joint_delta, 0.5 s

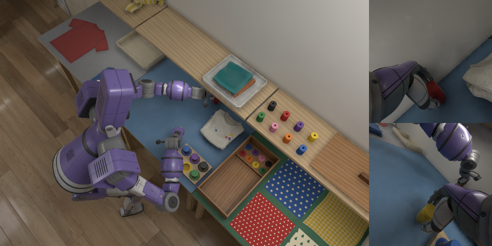R joints 66 33 -61 121 36 -64 17, 421 28 771, 5 7 -100, 57 81 9, 52, tips 15 13 125, 24 80 125, 6 81 125, -10 41 66. L joints 86 23 -55 58 13 -50 54, 749 207 771, 25 6 -97, -94 -21 -26, 52, tips 15 -13 125, 24 -80 125, 6 -80 125, -10 -40 66. Torso joints 359. Base. Camera 200 -678 2353, 17 44 -88, 94 -34 1

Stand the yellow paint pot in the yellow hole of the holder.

R500500500500500500500488t500507500i500493500m500493500r500500500 L500500500500500500500488t500493500i500507500m500507500r500499499 B500500500
